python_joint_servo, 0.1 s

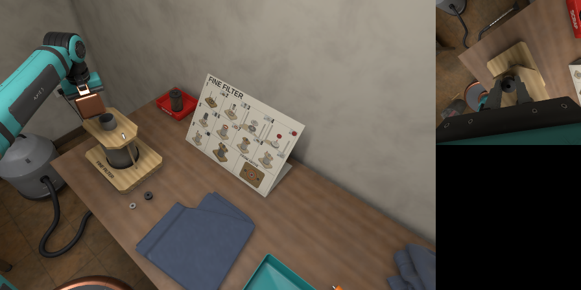R joints -26 3 86 0 91 144, 629 275 1056, 0 0 -100, 88 -47 0, 27. Base. Camera 281 -432 1654, 56 33 -76, 52 -85 1
arm.servo_j([-0.448, 0.060, 1.499, 0.003, 1.581, 2.511])
arm.gripper.move(0.027)
base.move(0.000, 0.000, 0.000)

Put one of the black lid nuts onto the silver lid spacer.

arm.servo_j([-0.445, 0.060, 1.502, 0.002, 1.579, 2.516])
arm.gripper.move(0.000)
